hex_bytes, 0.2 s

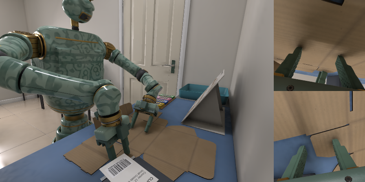R -46 311 371, 21 98 -2, 53 -10 84, 50. L 17 310 558, -35 75 -56, 85 0 -53, 66. Base. Camera 328, 0 24 97, 100 -2 0

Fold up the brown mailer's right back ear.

8117F28477FD7F28108BC80080080080080080065A800800800
